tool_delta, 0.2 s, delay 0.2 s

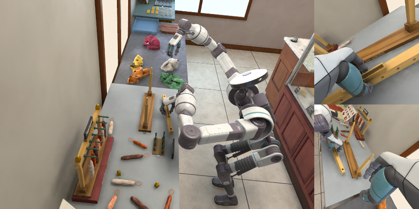R 214 987 1913, 0 100 0, -74 0 -68, 37, tips 22 29 153, 30 87 155, 6 86 154. L 183 1277 1513, 0 100 0, 100 0 10, 23, tips 21 -37 153, 29 -79 155, 5 -80 154. Base. Camera 1332, 5 62 78, 100 -8 0

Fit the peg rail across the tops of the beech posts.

R500500500t500500500i500500500m500500500 L517487420500500507485t501482495i500512497m501505498 B500500500
